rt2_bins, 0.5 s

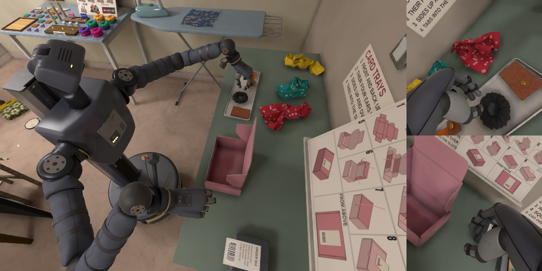R 558 -196 1005, 13 20 -97, 96 22 17, 27, tips 15 26 125, 23 68 126, 6 67 125, -10 40 66, -21 39 60. L 602 460 899, 0 0 -100, -98 19 0, 14, tips 15 -33 124, 24 -62 126, 6 -61 126, -10 -40 66, -22 -39 59. Base. Camera 643 -344 1605, -19 53 -83, 96 26 -6

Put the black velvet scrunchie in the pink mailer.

0 128 128 128 128 128 128 67 129 100 126 121 154 125 128 110 92 128 128 128 128 128 128 128 128 128 128 128 128 218 128 128 128 128 128 128 128 128 128 128 128 128 128 128 128 128 128 128
